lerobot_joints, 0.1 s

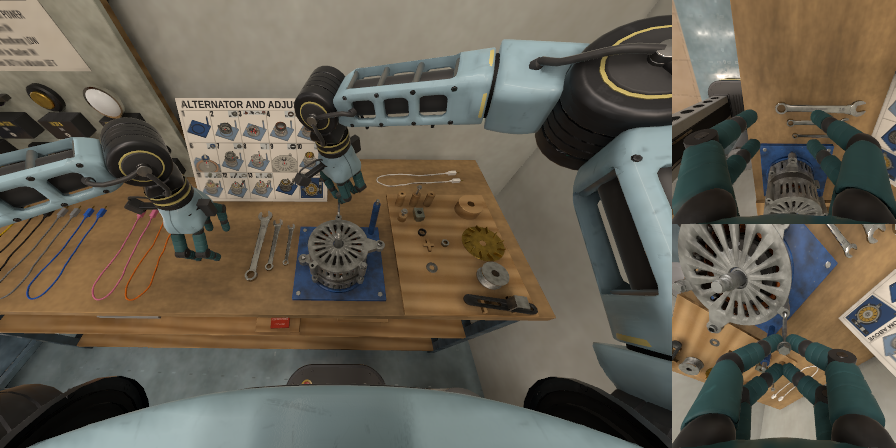R joints 113 8 -112 83 -74 82 -148, 491 -19 191, 11 -18 -98, 79 61 -2, 1, tips 19 -8 131, 19 9 130, -19 4 131, -19 -8 130. L joints 108 73 -108 128 -86 86 54, 379 260 164, 1 0 -100, 100 0 1, 55, tips 19 35 132, 19 -36 131, -19 -35 131, -19 35 131. Torso joints 740. Base. Head 0 54. Camera 126 2 578, 58 0 -81, 0 -100 0
{"right_j1.pos": 112.8, "right_j2.pos": 7.6, "right_j3.pos": -112.2, "right_j4.pos": 83.3, "right_j5.pos": -74.5, "right_j6.pos": 82.4, "right_j7.pos": -148.0, "right_grip.pos": 1, "right_thumb_x.pos": 18.5, "right_thumb_y.pos": -8.2, "right_thumb_z.pos": 130.6, "right_index_x.pos": 18.6, "right_index_y.pos": 9.4, "right_index_z.pos": 129.9, "right_middle_x.pos": -18.6, "right_middle_y.pos": 4.4, "right_middle_z.pos": 130.8, "right_ring_x.pos": -18.6, "right_ring_y.pos": -7.6, "right_ring_z.pos": 130.4, "left_j1.pos": 108.2, "left_j2.pos": 72.5, "left_j3.pos": -107.7, "left_j4.pos": 128.0, "left_j5.pos": -86.3, "left_j6.pos": 86.2, "left_j7.pos": 54.3, "left_grip.pos": 49, "left_thumb_x.pos": 18.7, "left_thumb_y.pos": 35.5, "left_thumb_z.pos": 131.5, "left_index_x.pos": 18.6, "left_index_y.pos": -35.6, "left_index_z.pos": 131.3, "left_middle_x.pos": -18.6, "left_middle_y.pos": -35.2, "left_middle_z.pos": 131.1, "left_ring_x.pos": -18.6, "left_ring_y.pos": 34.6, "left_ring_z.pos": 131.1, "t1.pos": 740.1, "forward.pos": 0.0, "left.pos": 0.0, "turn_left.pos": 0.0, "pan.pos": 0.1, "tilt.pos": 54.4}

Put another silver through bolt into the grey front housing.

{"right_j1.pos": 112.7, "right_j2.pos": 7.9, "right_j3.pos": -112.4, "right_j4.pos": 83.8, "right_j5.pos": -74.7, "right_j6.pos": 82.1, "right_j7.pos": -147.8, "right_grip.pos": 0, "right_thumb_x.pos": 18.5, "right_thumb_y.pos": -4.7, "right_thumb_z.pos": 129.3, "right_index_x.pos": 18.6, "right_index_y.pos": 2.0, "right_index_z.pos": 126.5, "right_middle_x.pos": -18.6, "right_middle_y.pos": -2.9, "right_middle_z.pos": 127.6, "right_ring_x.pos": -18.6, "right_ring_y.pos": -1.4, "right_ring_z.pos": 127.8, "left_j1.pos": 108.2, "left_j2.pos": 72.5, "left_j3.pos": -107.7, "left_j4.pos": 128.0, "left_j5.pos": -86.3, "left_j6.pos": 86.2, "left_j7.pos": 54.3, "left_grip.pos": 49, "left_thumb_x.pos": 18.7, "left_thumb_y.pos": 36.1, "left_thumb_z.pos": 131.4, "left_index_x.pos": 18.6, "left_index_y.pos": -35.5, "left_index_z.pos": 131.4, "left_middle_x.pos": -18.6, "left_middle_y.pos": -35.1, "left_middle_z.pos": 131.3, "left_ring_x.pos": -18.6, "left_ring_y.pos": 34.3, "left_ring_z.pos": 131.2, "t1.pos": 740.1, "forward.pos": -0.1, "left.pos": 0.1, "turn_left.pos": 0.0, "pan.pos": 0.0, "tilt.pos": 54.4}
